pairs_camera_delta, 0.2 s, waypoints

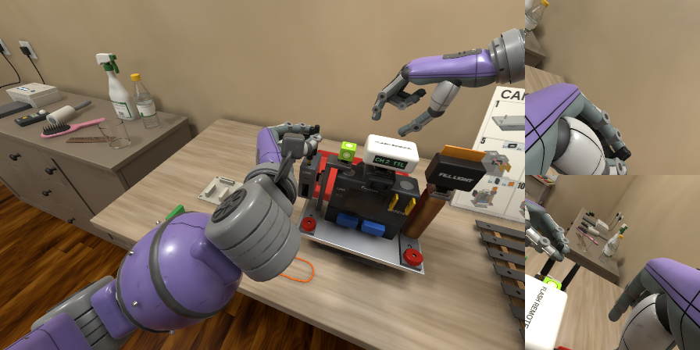R 231 -96 394, -25 61 75, -78 -59 22, 22, tips 15 21 124, 15 72 125, 6 43 74, -10 40 66. L 81 -65 375, 78 -28 55, 61 48 -62, 3, tips 15 -37 124, 24 -55 125, 7 -56 126, -10 -43 56. Base. Head 0 40. Camera 438, 0 -77 -64

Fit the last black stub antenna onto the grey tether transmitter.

R: position x=+0 y=+0 z=+0 grip=+1 thumb thumb_x=+0 thumb_y=+0 thumb_z=+0 index index_x=+0 index_y=+0 index_z=+0 middle middle_x=+0 middle_y=+0 middle_z=+0 ring ring_x=+0 ring_y=+0 ring_z=+0 | L: position x=+0 y=+3 z=+3 rotation rx=-0.2 ry=+0.0 rz=+0.4 grip=-3 thumb thumb_x=+0 thumb_y=-20 thumb_z=-8 index index_x=-2 index_y=+9 index_z=-4 middle middle_x=-2 middle_y=+12 middle_z=-6 ring ring_x=+0 ring_y=+0 ring_z=+0 | base forward=+0 left=+0 turn_left=+0.0
